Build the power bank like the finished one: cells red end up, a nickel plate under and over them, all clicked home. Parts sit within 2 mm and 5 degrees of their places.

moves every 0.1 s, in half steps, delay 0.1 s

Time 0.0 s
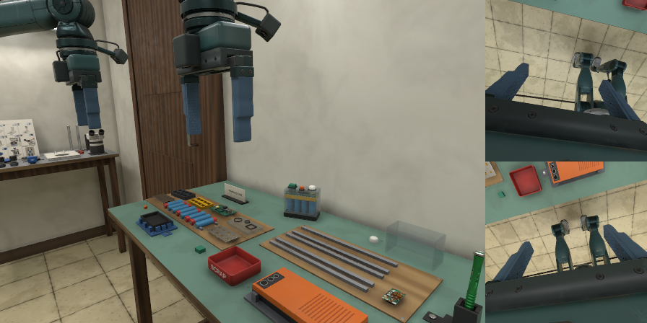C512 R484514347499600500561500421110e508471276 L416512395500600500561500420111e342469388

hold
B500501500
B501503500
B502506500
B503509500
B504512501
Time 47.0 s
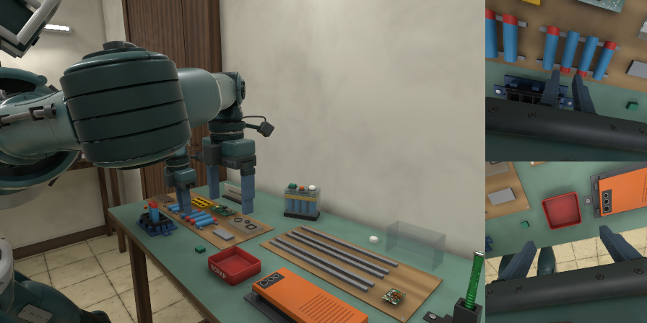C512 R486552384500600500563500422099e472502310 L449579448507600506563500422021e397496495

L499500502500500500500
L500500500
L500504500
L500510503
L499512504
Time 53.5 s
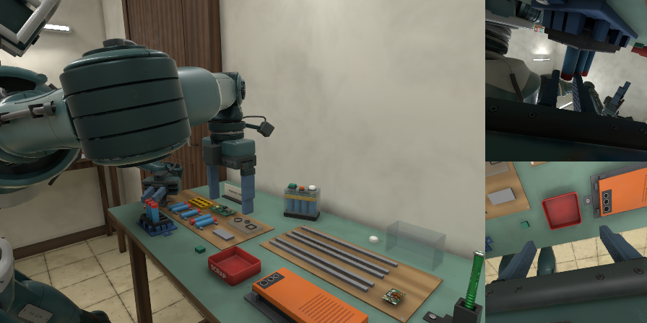C512 R486552384500600500563500422099e472502310 L424567445489509401599500489024e361538514

L500472500
L504462501505502497500e504470511
L510466500519508489500
L518480499528512484500
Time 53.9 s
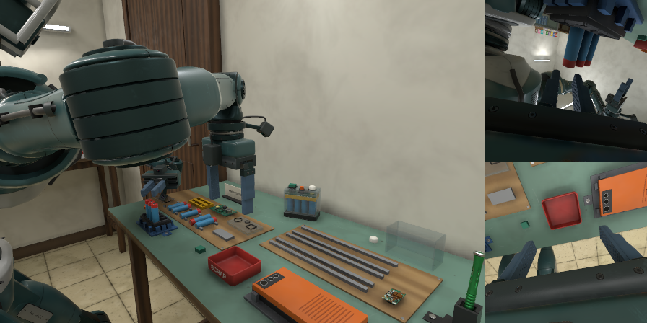C512 R486552384500600500563500422099e472502310 L424561445488512402599498487021e360535515

L522498498531514484500
L527510499531514484500
L528514497532514482500
L528514497532514482500
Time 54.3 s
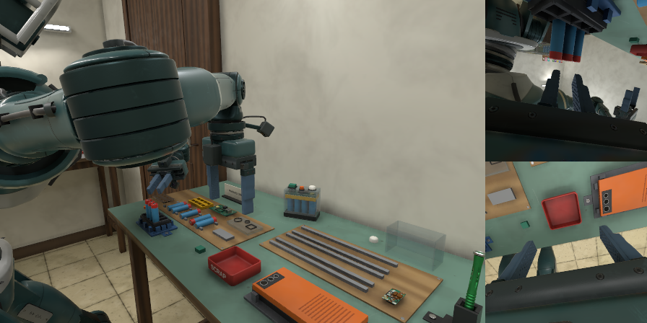C512 R486552384500600500563500422099e472502310 L429561444481536409597490476021e368527515

L527514499532514482500
L527514499532514482500
L527512499532514482500
L527512499531514484500e538462482
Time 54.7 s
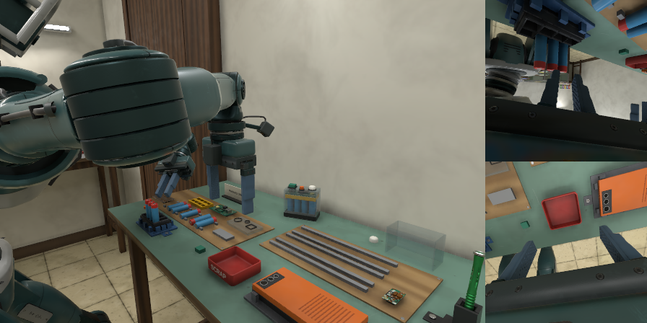C512 R486552384500600500563500422099e472502310 L436565444478562424591485461021e378518511

L527514499531512484500e536462480
L527514499532512482500e535462479
L525512497532514482500
L525514497532514482500
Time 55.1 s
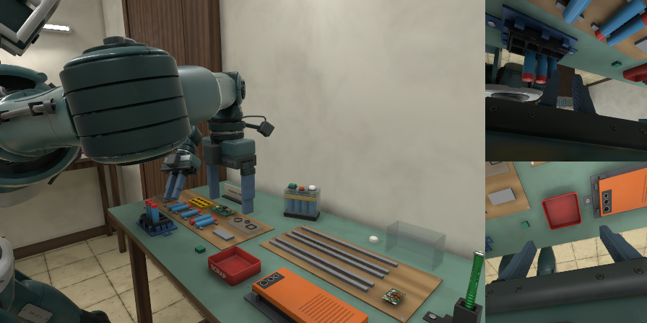C512 R486552384500600500563500422099e472501310 L441567444480578441586484451021e384512508

L528514497532514482500
L528512497532514482500
L528512497531514481500
L525514497531514481500
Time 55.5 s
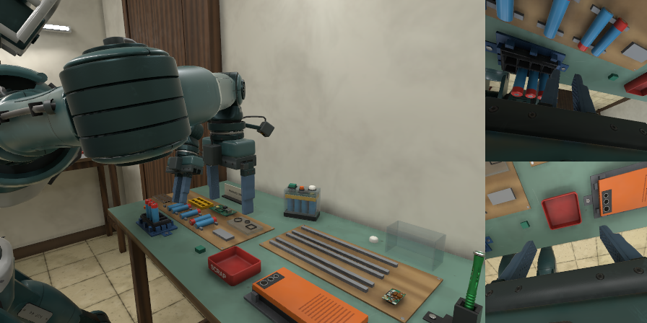C512 R486552384500600500563500422099e472501310 L446570443486592463578486438021e391506503

L525514497531512484500
L525516497532512482500
L522518498532514482500
L517522498532514482500
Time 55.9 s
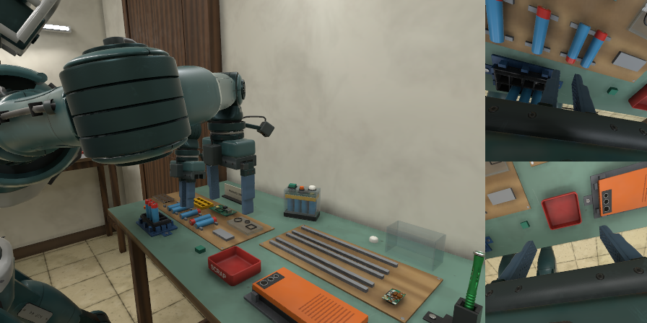C512 R486552384500600500563500422099e472501310 L452574443497599486570492429021e396500496

L510526498532514482500
L504522498524510486500e517478470
hold
hold
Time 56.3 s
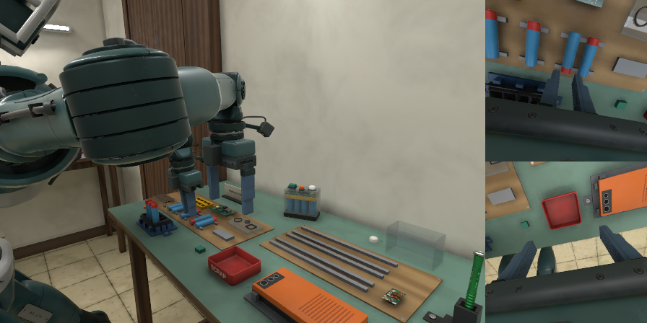C512 R486552384500600500563500422099e472502310 L454579442507600506563500422021e401495489

L500500500500500500500
L500500500
L500506500
L500514500
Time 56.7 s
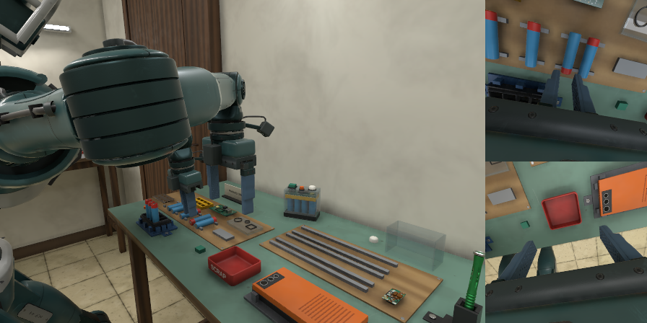C512 R486552384500600500563500422099e472502310 L454579442507600506563500422021e401495488

L500524500
L500530500
L500526500
L500514500
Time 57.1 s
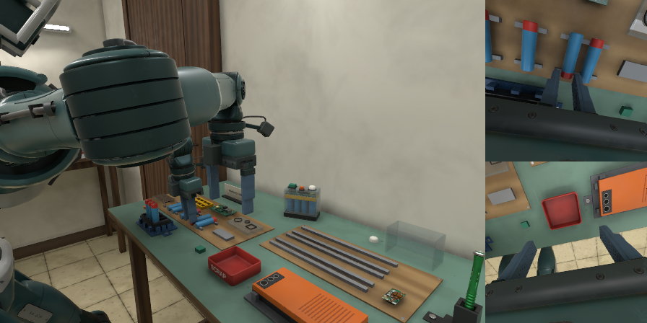C512 R486552384500600500563500422099e472502310 L454584443507600506563500422021e402497488

L500506500
hold
hold
L500498500500500500489
hold
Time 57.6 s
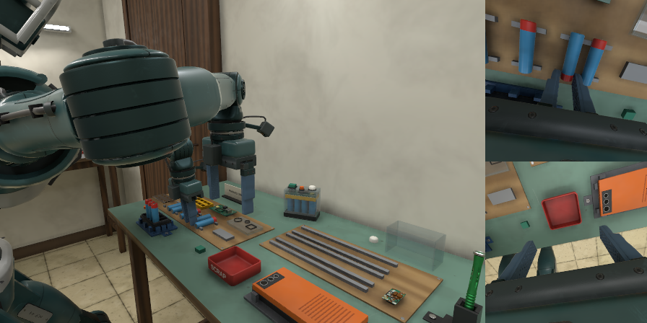C512 R486552384500600500563500422099e472502310 L454585443507600506563500422021e402499488

hold
L500500500
L500498500
L500482500
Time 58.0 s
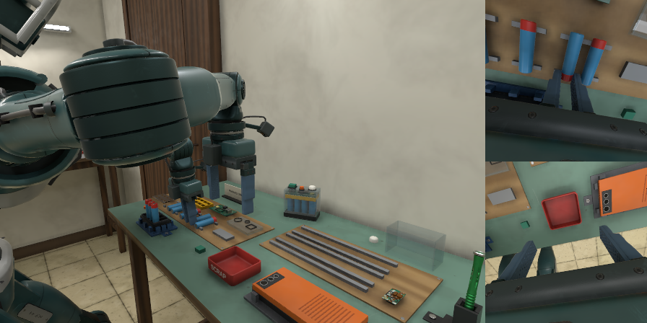C512 R486552384500600500563500422099e472502310 L454585442507600506563500422017e402498488

L500464500499498502500
L499458502487494507500
L496460502476490514500
L495464503469488516500
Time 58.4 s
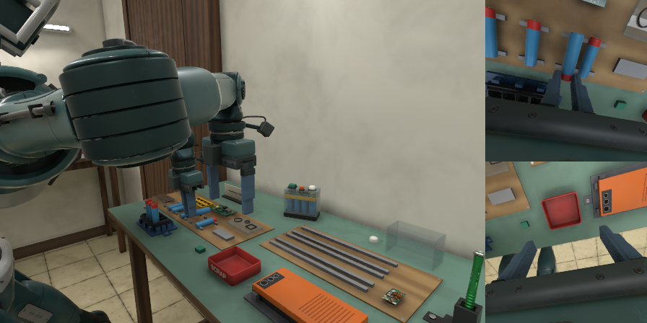C512 R486552384500600500563500422099e472502310 L453577443502600497566496425017e400497491

L495466503468486518500
L492466504468486518500
L488466506468486518500
L482470506468486518500
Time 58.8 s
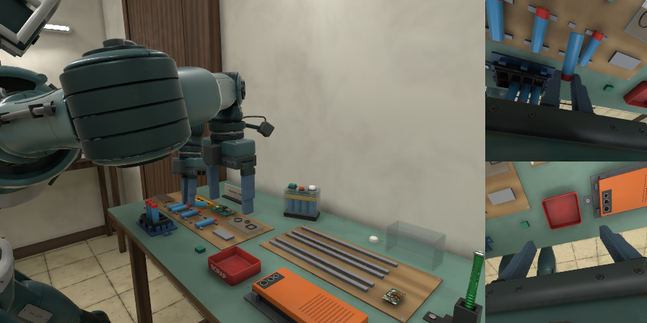C512 R486552384500600500563500422099e472502310 L452569443491596473574489434017e395501498

L481472508468486518500
L477476510468486518500
L474478510468486518500
L468484511468486518500
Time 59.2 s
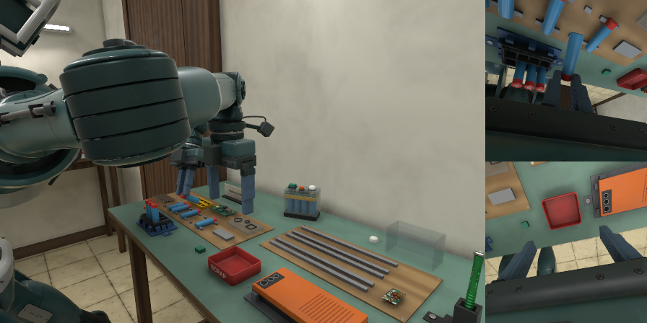C512 R486552384500600500563501422099e472502310 L447564445484587453582485444017e391505503

L468486511469488516500
L467490512469488516500e463528527
L467492512468486518500e462526526
L464496512469486519500
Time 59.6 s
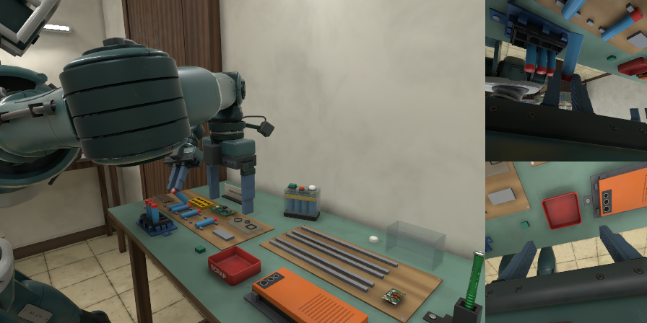C512 R486552384500600500563500422099e472502310 L441561447480571432588483456017e383512509

L464498512469488519500
L466498514468488518500
L466500514468486518500
L464500512468486518500
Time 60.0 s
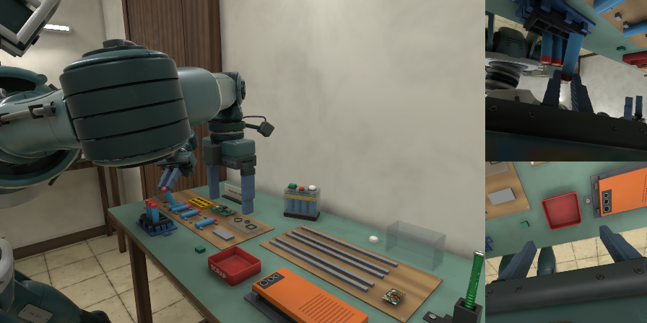C512 R486552384500600500563500422099e472502310 L433561450479547414595488471017e372521514

L466500511468486518500
L467500512469486516500
L464500512469486516500
L464500512469488516500
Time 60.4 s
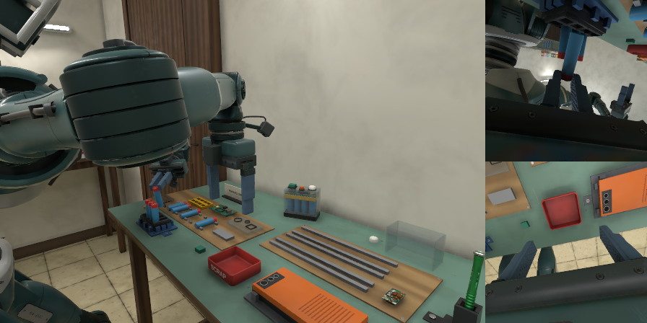C512 R486552384500600500563501422099e472502310 L426560453484526405598493481017e365527516

L468500511472488516500
L482500506481492511500
hold
hold
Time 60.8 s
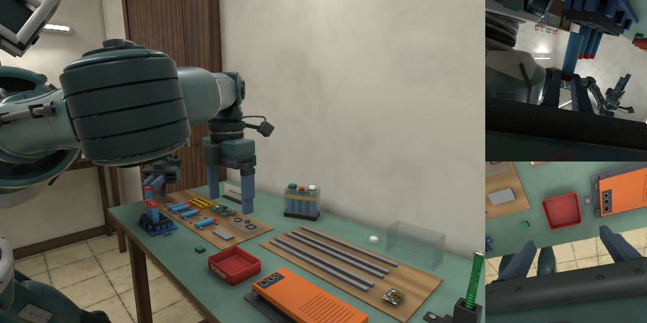C512 R486552384500600500563500422099e472502310 L421560454489508401599500489017e356533517

hold
hold
L498504480e503498500
L496510463e504500498
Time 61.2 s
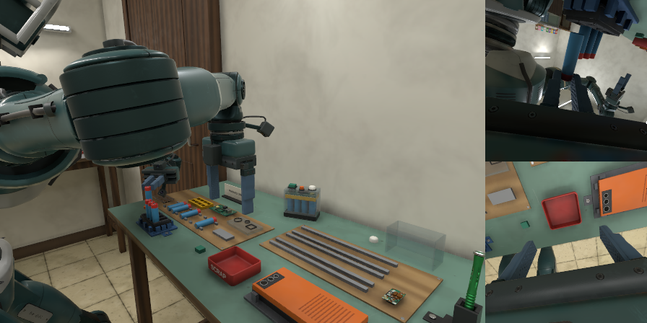C512 R486552384500600500563500422099e472502310 L421560454489509401599500489017e356533517

L497510469
L500510487
L500514497
L498518499
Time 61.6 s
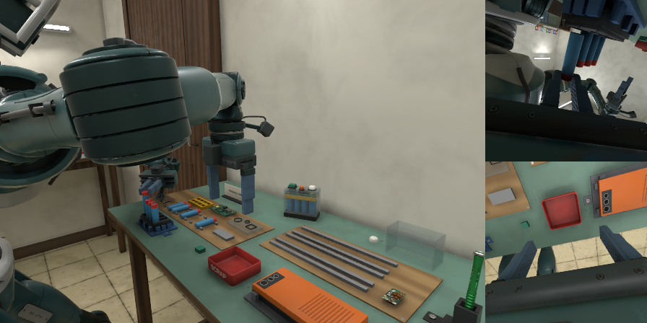C512 R486552384500600500563500422099e472502310 L421563449489509401599500489017e357534517

L498520499
L500518500
L500512500
L500506500
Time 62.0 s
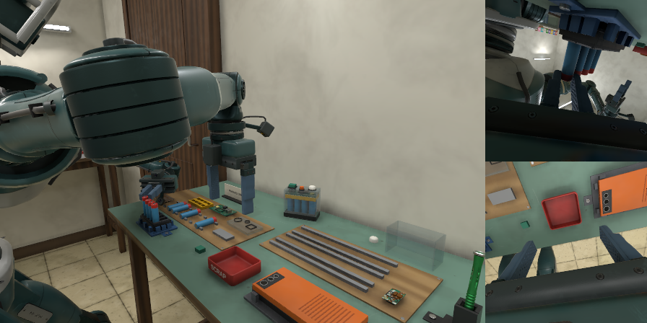C512 R486552384500600500563500422099e472502310 L421567449489508401599500489017e357536516

hold
hold
hold
L500500500500500500510
L500500500500500500504
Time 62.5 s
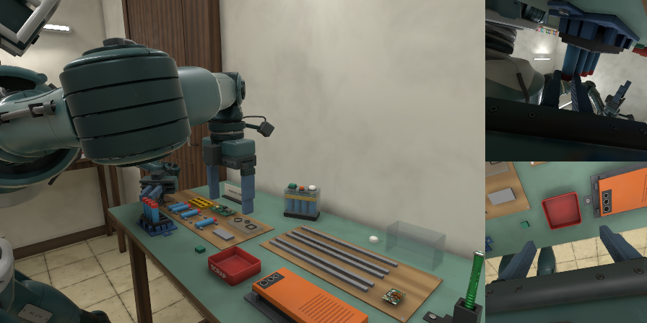C512 R486552384500600500563500422099e472502310 L421567449489509401599500489017e357536516

L500490500
L502472501
L503462503503494505500
L505468504509484515500
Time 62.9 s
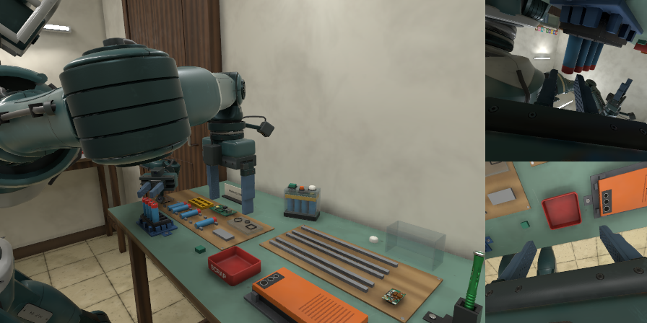C512 R486552384500600500563500422099e472502310 L421563449489509401599501489027e357535516

L509480505512476523500
L517492508513474526500
L521502509513474526500
L522506510514474524500e484472510
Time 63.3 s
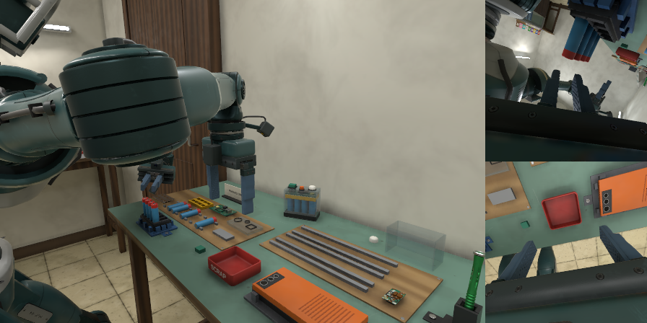C512 R486552384500600500563500422099e472502310 L423560450504517402598517507021e351530519

L521508509514472524500e487470510
L521508509514472524500e488470508
L521508509514474524500
L520508511514474524500
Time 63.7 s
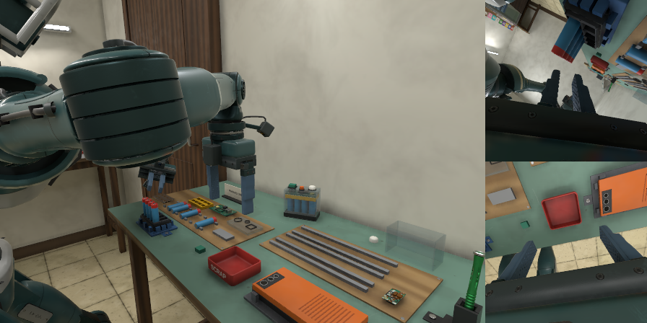C512 R486552384500600500563500422099e472502310 L428562452519529406590533528021e348524521

L520510511514474524500
L521508509514474524500
L522508508513474526500
L522508508513474526500
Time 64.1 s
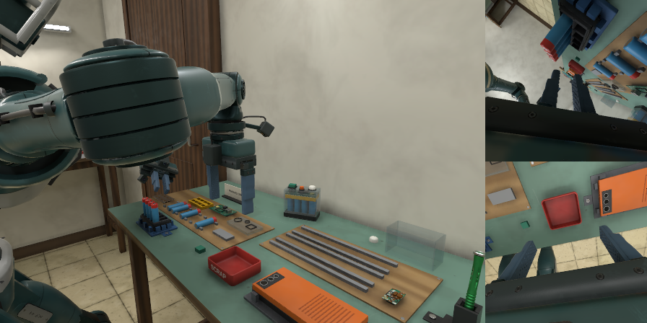C512 R486552384500600500563500422099e472502310 L432564454530543415576544548021e348517522

L521508509514474524500
L521508509514472524500
L521508509514474524500e532438492
L521508509514474524500
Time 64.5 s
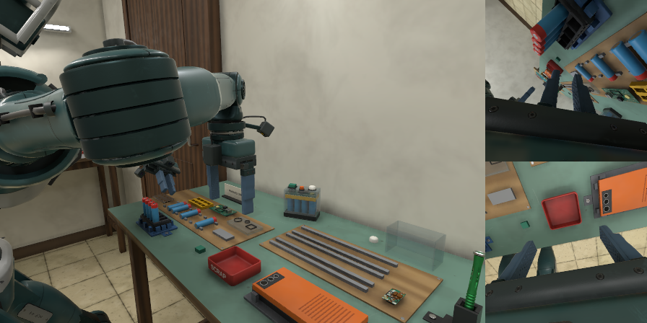C512 R486552384500600500563500422099e472502310 L436566455536557426555551566021e351508522

L521508509514474524500
L521508506513474526500
L522506508514474524500
L522506508514474524500
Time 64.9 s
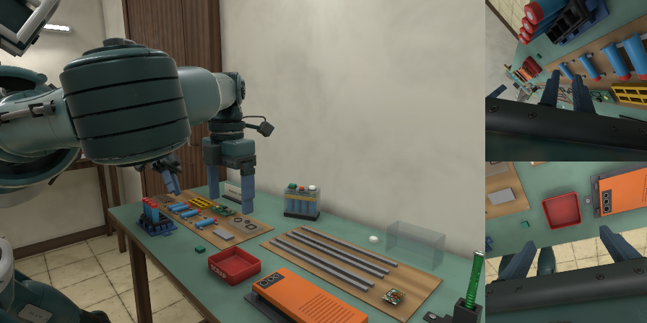C512 R486552384500600500563500422099e472502310 L441568457537571440532551580021e360494519

L522508508514474524500
L522508508513474526500
L522508508513474526500
L521508506514474524500
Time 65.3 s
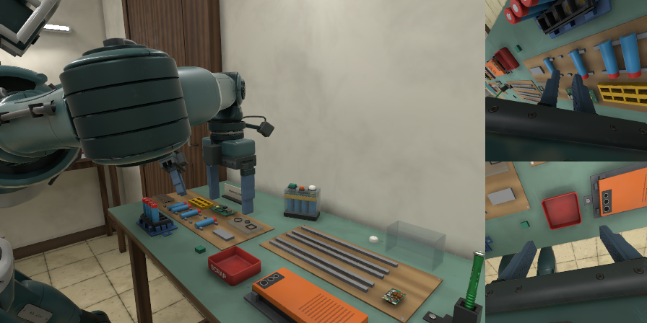C512 R486552384500600500563500422099e472502310 L446570460532584456503545589021e375477506

L521508506514474524500
L521508506514474524500
L521508506513474526500e548480441
L519508508513474526500e542494451
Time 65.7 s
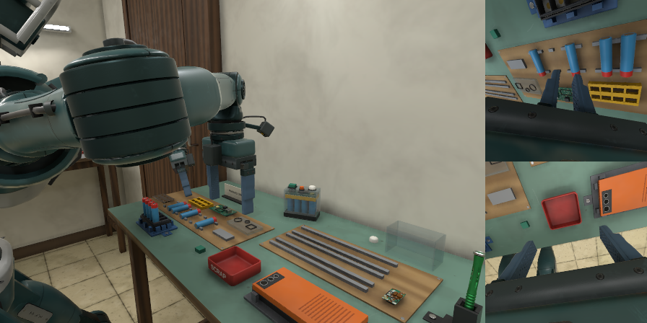C512 R486552384500600500563500422099e472502310 L450571461525592469481536591021e383471496

L519510508514474524500e539506462
L519512508514472524500e538516469
L518516507514472524500e537524473
L516518505514474524500e536532478
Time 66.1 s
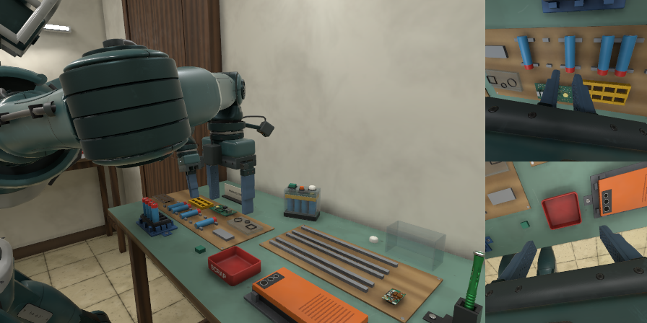C512 R486552384500600500563500422099e472502310 L454574463512598483457521588021e392471488

L510520503513474526500e535538482
L506522502513474526500e534542484
L502520501512480520500e526536487
L500510500505490509500
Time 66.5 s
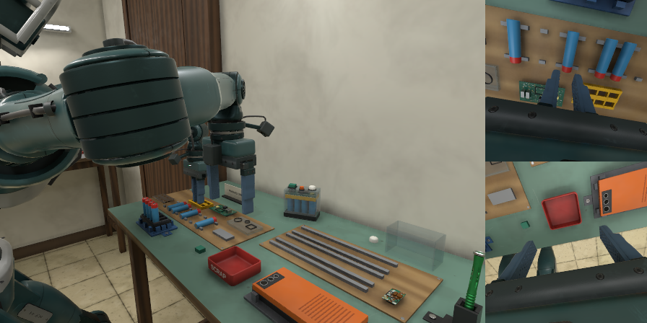C512 R486552384500600500563500422099e472502310 L456578464495600493439503579021e399479483

L500502500502496501500
hold
hold
L500510500500500500500
